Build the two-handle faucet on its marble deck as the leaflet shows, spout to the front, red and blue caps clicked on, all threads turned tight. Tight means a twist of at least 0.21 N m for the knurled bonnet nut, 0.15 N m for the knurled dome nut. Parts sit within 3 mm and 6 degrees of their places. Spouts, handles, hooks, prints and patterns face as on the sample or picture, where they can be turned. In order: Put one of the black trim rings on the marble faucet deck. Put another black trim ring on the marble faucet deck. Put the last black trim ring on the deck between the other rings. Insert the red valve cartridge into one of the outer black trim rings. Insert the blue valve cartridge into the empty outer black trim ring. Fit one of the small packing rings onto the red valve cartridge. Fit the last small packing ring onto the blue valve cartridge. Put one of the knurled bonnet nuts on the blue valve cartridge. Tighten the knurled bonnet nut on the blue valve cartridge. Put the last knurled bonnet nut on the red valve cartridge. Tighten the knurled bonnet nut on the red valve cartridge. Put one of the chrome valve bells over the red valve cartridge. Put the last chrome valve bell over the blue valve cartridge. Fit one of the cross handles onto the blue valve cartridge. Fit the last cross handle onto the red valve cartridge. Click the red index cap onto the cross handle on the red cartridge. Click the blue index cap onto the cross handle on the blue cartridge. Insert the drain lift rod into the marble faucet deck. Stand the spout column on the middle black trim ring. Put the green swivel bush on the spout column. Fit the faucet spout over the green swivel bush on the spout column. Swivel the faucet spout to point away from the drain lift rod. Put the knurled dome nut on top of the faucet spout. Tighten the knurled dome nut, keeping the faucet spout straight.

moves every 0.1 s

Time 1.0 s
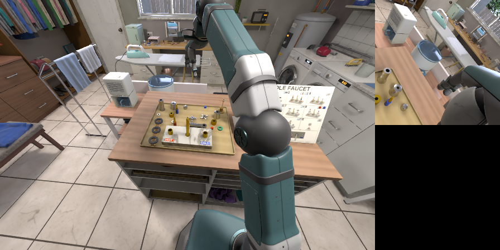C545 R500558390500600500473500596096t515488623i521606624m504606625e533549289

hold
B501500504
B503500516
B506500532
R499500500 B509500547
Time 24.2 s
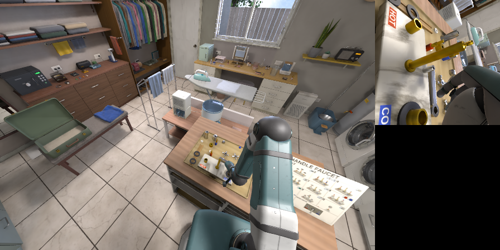C545 R571713344535593509478498598050t515502624i515591626m506544574e563576313

R489459508500496499500
R482456514500494499500
R475458519500492499500
R469464524500490499500
R465471527500490499500
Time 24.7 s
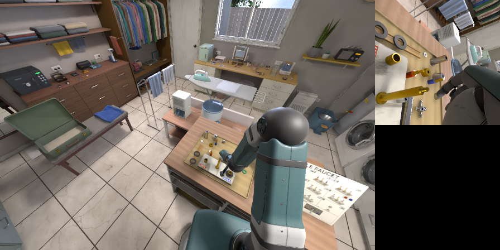C545 R559691354535593515464499593051t515502624i515592626m506544574e553557300

R461479531501489500500
R458486532501489500500
R457493533500489500500
R456500533500490500500
R457509532501490500500
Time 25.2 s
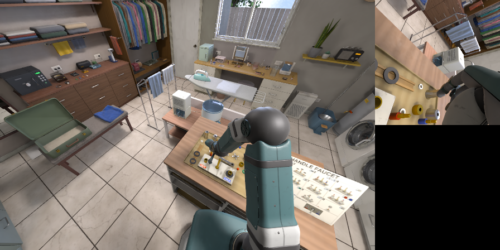C545 R537686372532592522447499585051t515502624i515592626m506544574e543556299

R458517531501491500500
R462526528501492500500
R466534525501493500500
R472542520501495500500
R478547515501496500500
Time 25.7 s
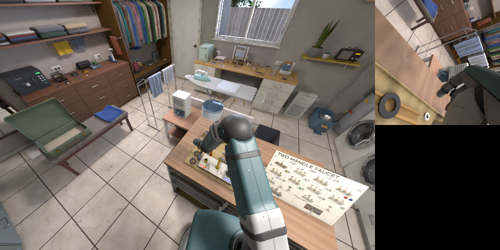C545 R519704386530592526436499577051t515502624i515592626m506544574e533573312

R486549509501497500500
R491548505501498500500
R496537502
R499524500
R500512499
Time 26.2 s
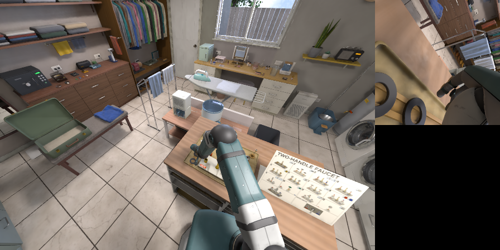C545 R516723388530591528435499576051t515502624i515592626m506544574e529592320

hold
hold
hold
R500504500499502502500t500505500i500496500
R501508500498504503500
R501512500497506504500t500505500i500496500
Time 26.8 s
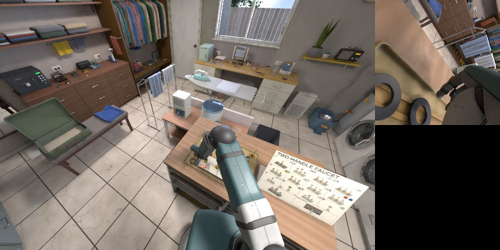C545 R516725388529592526437498578046t515505624i515589626m506544574e529595321

R501513500496506505500t500505500i500496500
R501511500497505504500t500505500i500496500
R500507501498503503500i500496500
R500503500499502501500t500504500i500496500
Rt500504500i500496500
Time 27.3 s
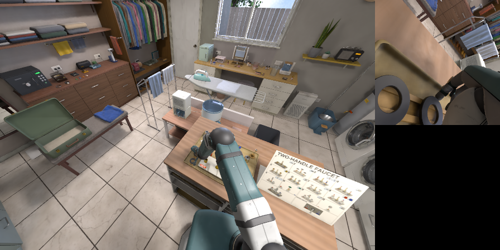C545 R516730388525595519443498582038t515511624i515583626m506544574e529599322

Ri500495500
Rt500503500i500495500
R500500500t500503500i500495500
Rt500504500i500495500
Rt500499500i500499500
R500499500t500503500i500496500
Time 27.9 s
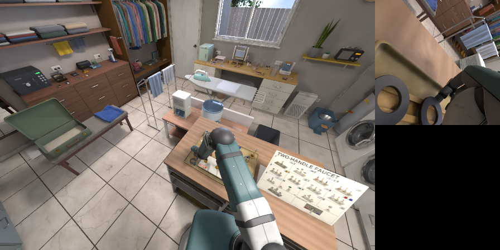C545 R516730388525595519443498582031t515515624i515577626m506544574e529599322

R500493500t501508499i501492499m500500497
R501485499t501511499i501490498
R504473494m500500497
R508464488500501500500t501512498i501489498m500500497
R516465478500503500500m500500497
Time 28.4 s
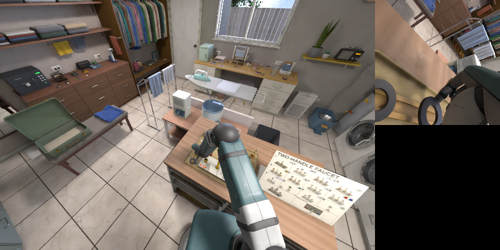C546 R517719385525595519444498583029t515515624i516575625m506544570e531588319

R524472468500504500500m500500497
R528485463500504500500m500500497
R528497463499505500500
R520507474t500511499m500500497
R512511487
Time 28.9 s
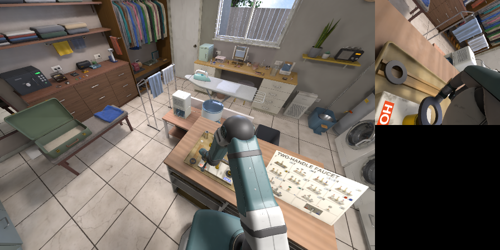C545 R530713368526595517450498587029t515516624i516576625m506544566e537577315

R505508495500501500500m500500497
R502503499
hold
Rt501512499m500501499
hold
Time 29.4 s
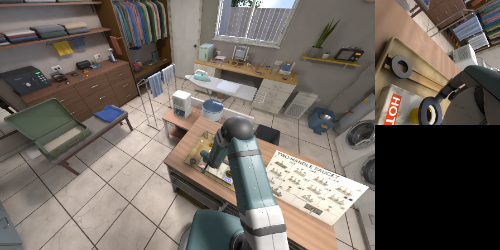C545 R531715367526595517451498587029t515516624i516576625m506544563e537578316

R500502501
R501503501
R501504502
R501504503
R501505503
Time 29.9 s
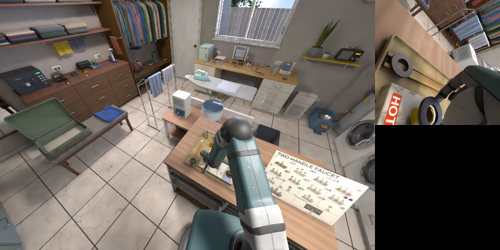C545 R531717368526595517451498587029t515516625i516576625m506545563e537580317

R501504503500500500500
R501502502
hold
hold
R501506500
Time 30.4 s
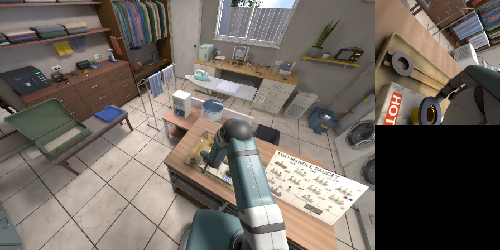C545 R532718368526595517451498587029t516516625i516575625m506545563e538581317

R500512500
R500513500
R500511500
hold
hold
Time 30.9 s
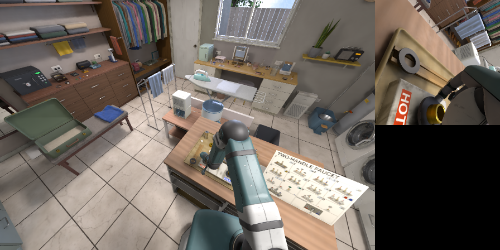C545 R532723368526595517451498587029t515516625i516576625m506545563e537586320

hold
R500501500
Rt500509499i500492499
R500500500t500503500i500497500
Rt500499500i500501500
Rt500497500i500503500
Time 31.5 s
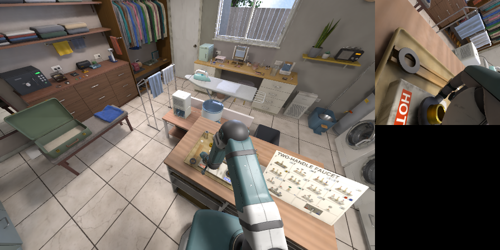C545 R532723368526595517451498587031t515515625i516577625m506545563e537586319

R500498500t500495500i500505500
R500493500t500484500i500516500m500499505
R498487500t500487500i500514500m500498507
R489483501499499501500t500492500i500509500m500498508
R478482503499499503500m500500506
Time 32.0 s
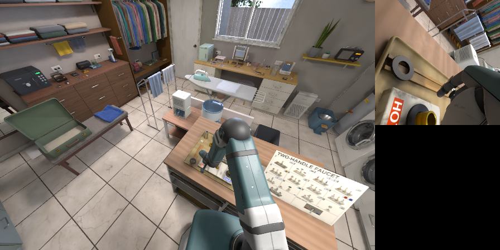C545 R528717369525595517450498587051t515501625i515592626m506542570e536581317

R466491504498498504500m500501505
R459503505497497504500
R459511505497497504500
R463515504498497503500
R476515502499498502500
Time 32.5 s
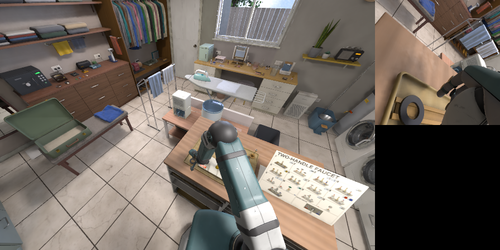C545 R509721371518597513446499584052t515501625i515592626m506544574e526584316

R489513501
R497508500
R499502500
hold
hold
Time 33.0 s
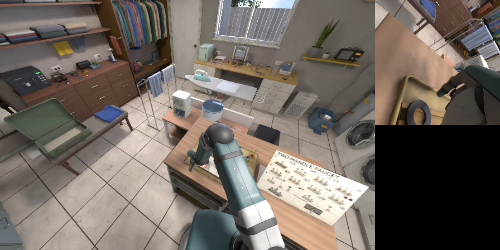C545 R507723371517598513446498584052t515501625i515592626m506544574e524587317

R500504499501499499500t501503500i500496500
R499509499501498499500
R499511499501497498500t500503500i500496500
R500511500502497498500t500503500i500496500
R500511500502497498500i500496500
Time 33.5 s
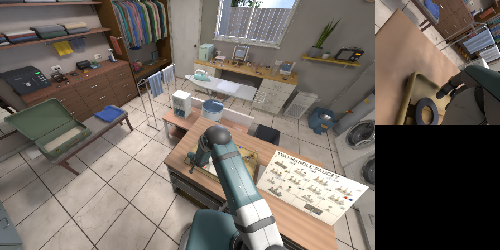C545 R507728371519597516442498582045t515505625i515587626m506544574e523592319

R500509500t500503500i500496500
R500505499500499499500i500496500
Rt500503500i500496500
Ri500496500
Rt500502500i500496500
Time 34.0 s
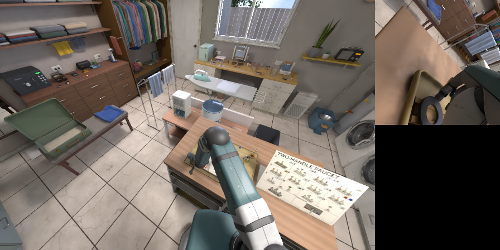C545 R507730371520596517441498581039t515508625i515581626m506544574e523594319

Rt500503500i500495500
Ri500495500
R500500500t500503500i500495500
Rt500503500i500495500
Rt500503500i500494500
R500499500t500500499i500498500
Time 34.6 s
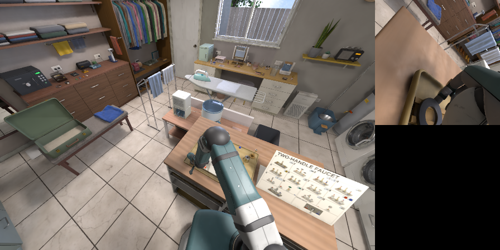C545 R507730371520596517441498581032t515511625i515574626m506544574e523594319

R500494500t500504499i500495499m500500499
R501486499t501509499i501492498m500500497
R505475497502498498500t501511500i501490498
R511465495504496496500m500500497
R519460492506495495500t501513499i501489498m500500497
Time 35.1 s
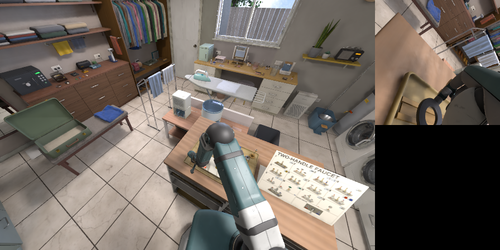C545 R509720370522595521438497579031t515512625i516572625m506544571e525584316

R526459489507496494500m500500497
R531461488507496493500m500500497
R533464487506497492500
R536466486506498492500t500511499m500500497
R539468486506499492500
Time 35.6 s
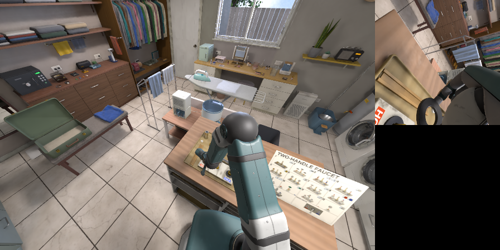C545 R526699364533588535433496574030t515513625i516572625m506544567e534566307

R541471485506500491500
R542473485506501491500m500501497
R542478485505503493500
R539485486503505495500
R528496491501504497500
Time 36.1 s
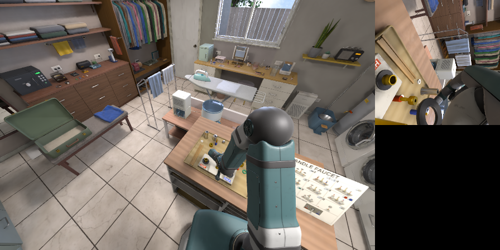C545 R547685356545579541435497576031t515513625i516572625m506545563e545555298

R515506496500502498500
R507507499500501499500
R503503500
hold
hold
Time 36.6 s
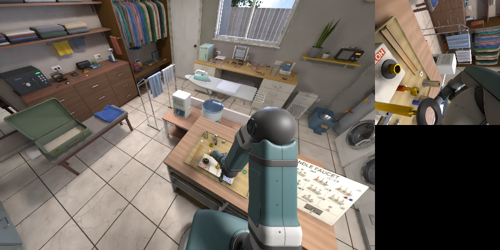C545 R551687355547578540437498577031t515513625i516572625m506545563e547556300

R501506502
R501512504
R501515503
R500516501
R500517500
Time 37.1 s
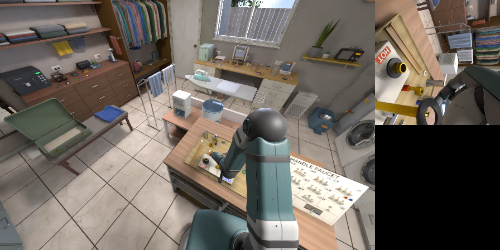C545 R551693355548578540437499578031t515513625i516572625m506545563e547562305

R500519500
R500525500
R500532500
R500535500
R500536500
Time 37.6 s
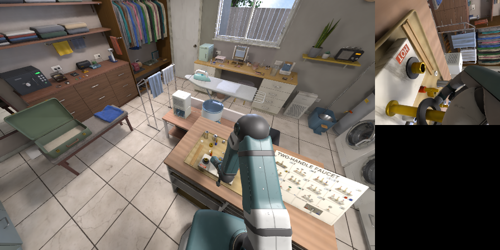C545 R552708356548578540437498578031t515513625i516572625m506545563e547577316

R499533499
R499529499
R499520499
R498512499
R498508499
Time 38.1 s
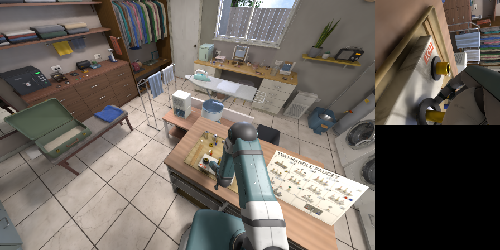C545 R551722355547578540437498577031t515513625i516572625m506545563e547590322

R500507499
R501504501
R502502502
hold
hold
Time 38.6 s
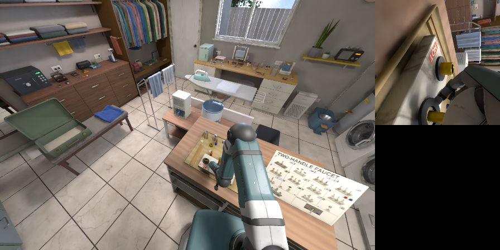C545 R552724356548578540437499578031t515513624i516572625m506545563e547592323

hold
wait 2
R500500500t501506500i500494499
R500499500t501500500i500500501
Rt500498500i500502500
R500498500t500496500i501504500
